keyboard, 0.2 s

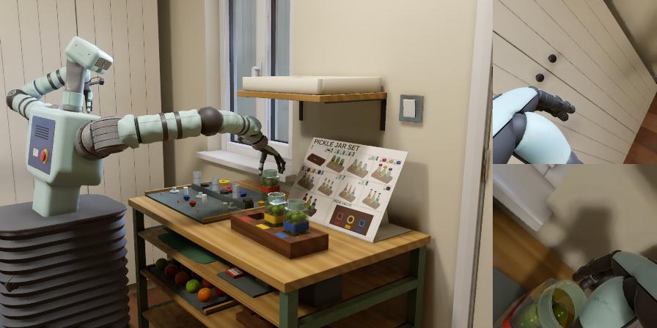R 92 396 1873, 0 100 -1, 90 0 44, 74, tips 12 -4 105, 18 83 106, 3 82 105. L -685 180 2163, 0 100 -1, 26 -1 -97, 81, tips 13 10 103, 18 -89 104, 3 -90 105. Base. Camera 525, 0 19 98, 100 1 0

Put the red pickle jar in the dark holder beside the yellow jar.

R> f20 x1 thumb 0 1 0 index 0 -1 0 middle 0 -2 0
